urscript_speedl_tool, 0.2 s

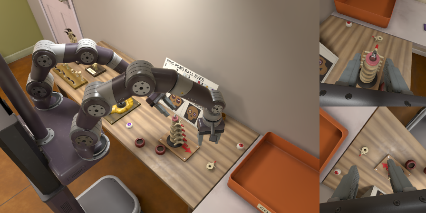R 160 804 585, -1 100 0, -100 -1 -10, 57. L 8 859 812, 67 58 -46, -57 0 -82, 46. Base. Camera 1093, -3 71 70, 100 5 0

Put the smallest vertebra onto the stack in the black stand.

speedl(in_tool([-0.001, 0.002, -0.001, 0.00, 0.00, 0.00]), a=5) # right
rq_move(100) # right
speedl(in_tool([-0.021, -0.052, -0.081, 0.26, -0.15, -0.23]), a=5) # left
rq_move(130) # left
set_base([0.000, 0.000, 0.00])
